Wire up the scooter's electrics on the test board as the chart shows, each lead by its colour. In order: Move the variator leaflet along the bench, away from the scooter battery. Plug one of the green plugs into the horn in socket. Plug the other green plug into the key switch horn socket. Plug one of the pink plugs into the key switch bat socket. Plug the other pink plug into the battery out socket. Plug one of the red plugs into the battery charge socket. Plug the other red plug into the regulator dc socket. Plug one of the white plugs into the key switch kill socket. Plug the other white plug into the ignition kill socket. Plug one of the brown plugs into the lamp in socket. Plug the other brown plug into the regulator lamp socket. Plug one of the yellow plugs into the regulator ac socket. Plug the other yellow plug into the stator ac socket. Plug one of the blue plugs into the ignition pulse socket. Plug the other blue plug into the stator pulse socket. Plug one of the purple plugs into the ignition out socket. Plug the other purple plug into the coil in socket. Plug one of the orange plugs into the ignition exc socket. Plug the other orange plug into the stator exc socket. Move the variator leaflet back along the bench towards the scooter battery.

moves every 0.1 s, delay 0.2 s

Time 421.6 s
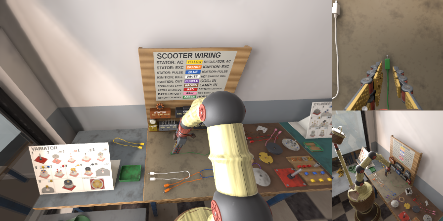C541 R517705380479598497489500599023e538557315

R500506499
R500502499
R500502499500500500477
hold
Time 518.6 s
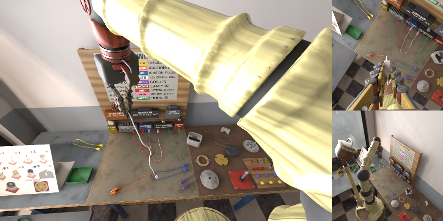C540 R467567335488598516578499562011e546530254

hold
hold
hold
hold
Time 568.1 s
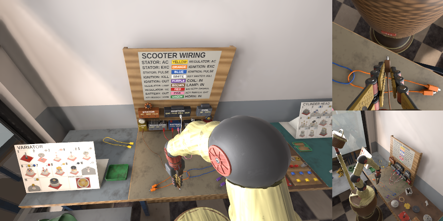C540 R517693325511598484417500445011e535543276

R491492518499482500500
R490497518500481500500
R490498519500480500500
R491498519501480500500
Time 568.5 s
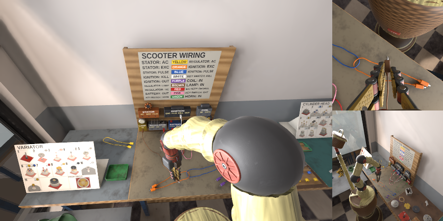C540 R513688332515598485433499426011e533543278

R491498519500480500500
R490498519500480501500
R490498519500479501500
R490498520501479501500
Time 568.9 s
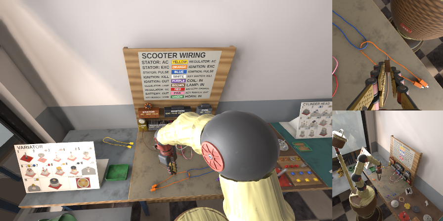C540 R508687340519598489456499410011e530545283

R490498519501480500500
R490498519500480500500
R490498519500480500500
R490498519500480500500
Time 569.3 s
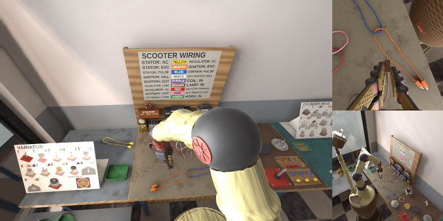C540 R504687346521598495479499402011e527546286

R490498519501480500500
R490498519501480501500
R490498519501479501500
R490497519500479500500
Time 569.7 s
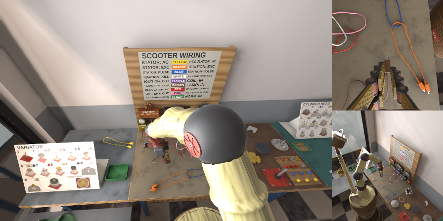C540 R499687355522598501511499401011e524547289

R490498519500480500500
R489498520500480500500
R490499519501480501500
R490498519501480501500
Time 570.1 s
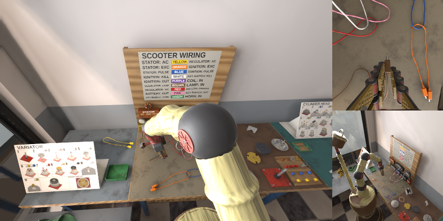C540 R495687362521598506535499406011e521549293

R490497519501480500500
R490497519500480500500
R489498519500479500500
R490498519500479501500
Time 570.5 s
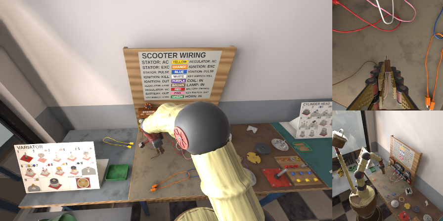C540 R491686370518598512560499420011e519550295

R490499519501480500500
R490497519501480501500
R490498519501480500500
R490498519500480501500
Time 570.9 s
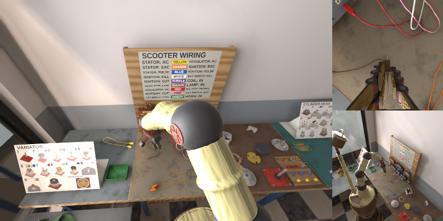C540 R486686378514598517580499440011e518551298

R489497520500480500500
R490497519500480500500
R490498518501480500500
R490498518501480501500
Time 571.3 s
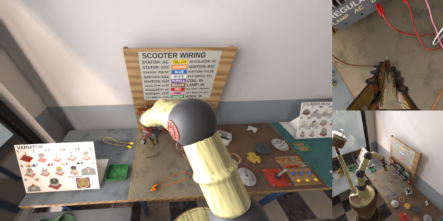C540 R481686386509598520593499464011e517553302

R490498519501480501500
R491499520500482501500
R492502521500484500500
R494504524501489500500
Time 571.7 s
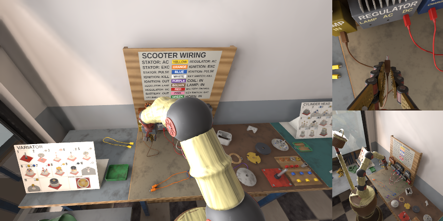C540 R477686394503598522600499491011e516555307

R496507524501493500500
R498508522
R500507519
R501505514501500501500
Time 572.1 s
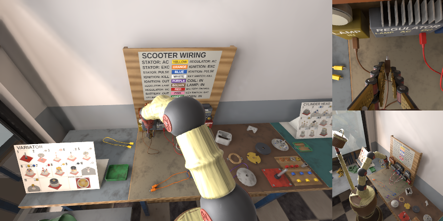C540 R474689403500598522600499506011e514560314

R501503508
R501500503
Re502523495
Re502521495
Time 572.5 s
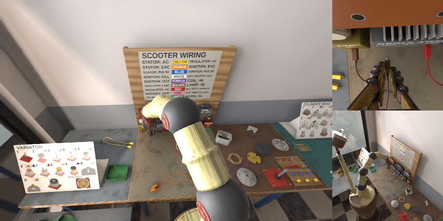C541 R474691408499597522600499506011e513562316

Re502522495
Re502522495
hold
R501498500
R501498502500499500500
R501499506
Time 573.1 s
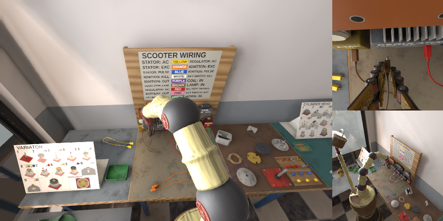C541 R474691408499597522600499506011e513562317

R501499509500498500500
R501499511
R501498511
R501498510
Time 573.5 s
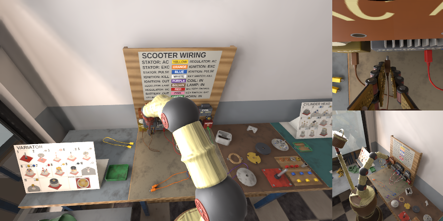C541 R474691412499597522600499508011e513564319

R500498511501499500500
R501499515503500500500
R500499518504500501500
R500500520
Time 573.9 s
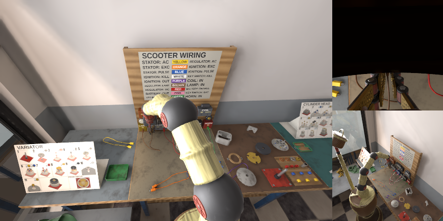C540 R473691416499598522600499508011e512566322

R500500520504500501500
hold
R500499514504500501500
R500499504502500501500
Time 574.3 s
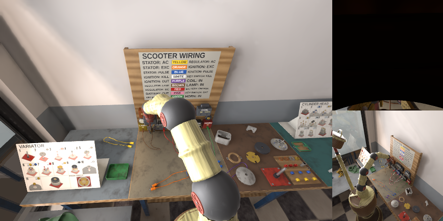C540 R473691419499598521600499509011e511568327

R501498499501500501500
R501498498
hold
hold
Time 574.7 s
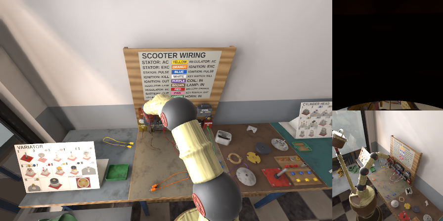C540 R473691416499598521600500509011e512566322

R501498499501500500512
hold
hold
hold
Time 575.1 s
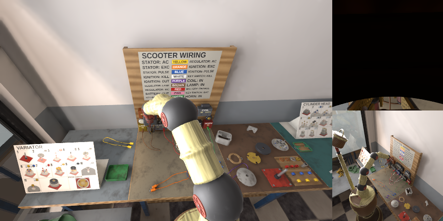C541 R473691415499598522600499509011e512566321

R501498499
hold
hold
hold
hold
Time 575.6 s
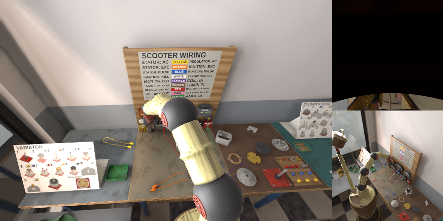C541 R473691415499597522600499509017e512565321

hold
R502497498
R502494496
R502489491
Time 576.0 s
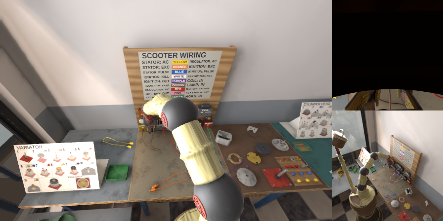C541 R473691415499597522600499509023e513565321

R502483484
R501479478500502500500
R499477473500504500500
R496481474499507500500
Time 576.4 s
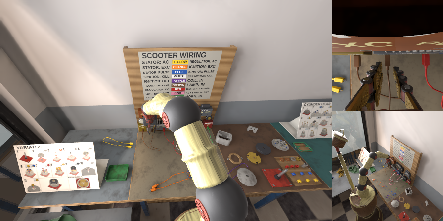C541 R474686410499597523600499508023e514560315

R492487478499511500500
R488494485499515500500
R484498492500518500500
R483500496499520500500
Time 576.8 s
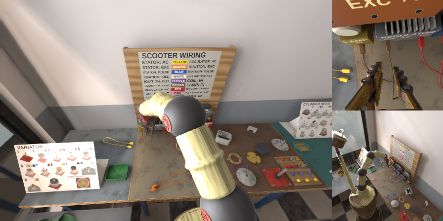C540 R470681401502597522600500491023e513557310

R483501496499521500500
R484501496500521500500
R484501495500520500500
R483500496500520500500
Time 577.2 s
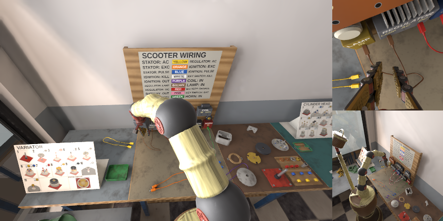C541 R463682400508598520594499466023e508560311

R483501496500520500500
R483501497500521500500
R483501496500521501500
R483500496500520501500
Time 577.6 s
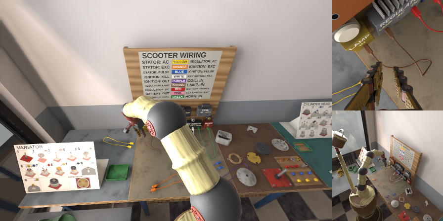C540 R456683398514598517581499441023e502564313

R484501496500520500500
R483501496500520500500
R483501496500520500500
R483500496500520501500
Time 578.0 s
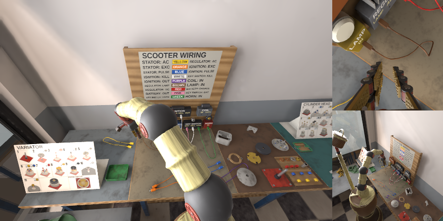C540 R449684397518598512561499421023e496568315

R483501495500521501500
R483501496500521501500
R483501496500520500500
R483501496500520500500
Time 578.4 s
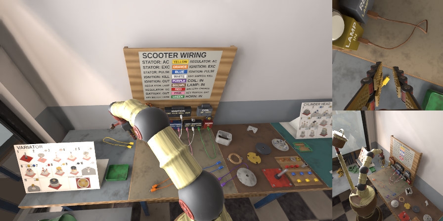C540 R442685396520598507536499407023e491574318

R483501496500520500500
R483500496501520501500
R483501496501520501500
R484500496500519501500
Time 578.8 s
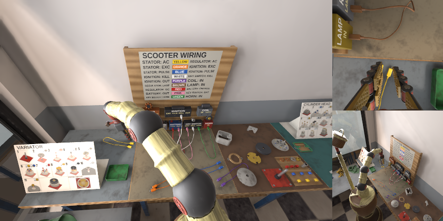C541 R435686394521598501509499400023e486579320

R486500496500517500500
R489500497500514500500
R493500497500509500500
R497498498500505501500
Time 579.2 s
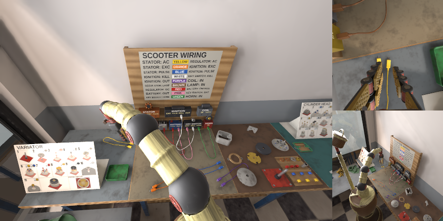C541 R428687393521598496483499401023e483584322

R500498498
hold
R502498499500500500500
hold
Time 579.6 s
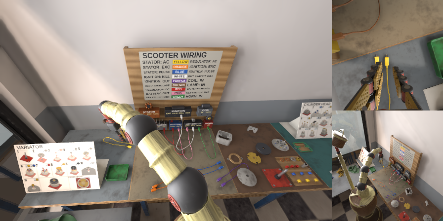C541 R427686393520598495480499402023e482585323

R501500500
R502505500500501500500
R503514500
R504526499500502500500
R505534499500503500500
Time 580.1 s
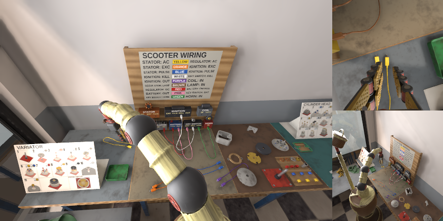C541 R427688393520598495479499402023e482587323

R504536500
R503532500
R502526499501501501500
R502519498
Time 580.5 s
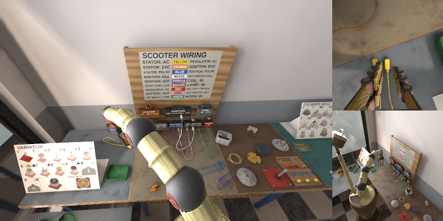C541 R428702393520598494477499403023e480593326

R502510499
R502506499
hold
hold
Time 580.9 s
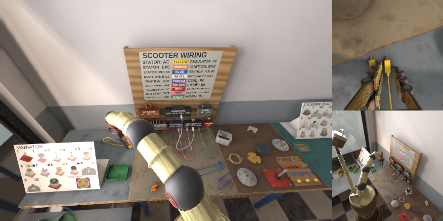C540 R428709394519598495476500403023e479595327

R501504499499500499477
hold
hold
hold
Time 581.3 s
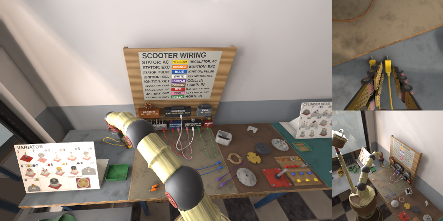C540 R428709394520598495476500403023e478596327

hold
hold
hold
hold
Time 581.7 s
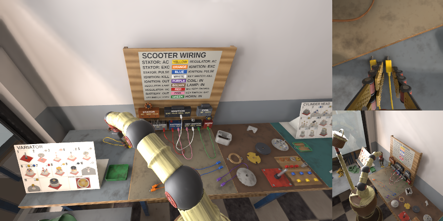C540 R428709394520598495475500403013e478596327

hold
hold
hold
hold
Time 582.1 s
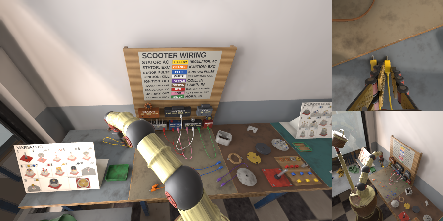C540 R428709394520598495476500403012e478596327

hold
hold
R501499496
R501494496
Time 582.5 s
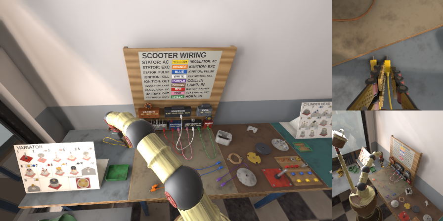C541 R428709394520598495476500403011e478596327

R501482496
R502468499
R504456499500498501500
R507453498500496500500
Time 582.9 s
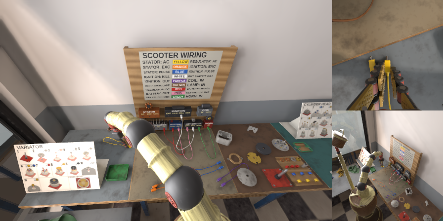C541 R429705393520598494476499403011e481592325

R510459497500492500500
R515469495500488500500
R520482493499484500500
R524488493500482499500
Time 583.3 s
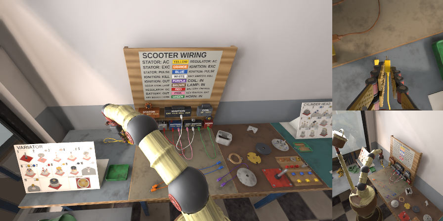C541 R431689393520598496483500401011e484582322

R526492493500480499500
R526493492500479499500
R525493492500479500500
R525494492500479500500
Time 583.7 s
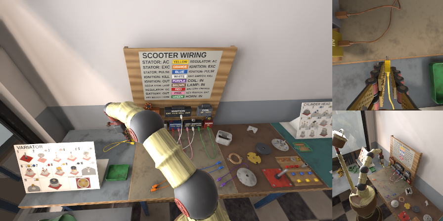C541 R440685390521598502509500400011e491573316

R525493492500479500500
R526493492500479499500
R525492492500480499500
R526493493500480500500
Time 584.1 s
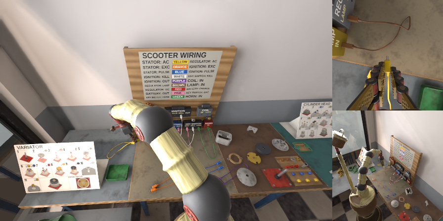C540 R449683387519598508538500407011e497565311

R525493493500479500500
R526494493499479500500
R524494494500479499500
R524495498500479500500
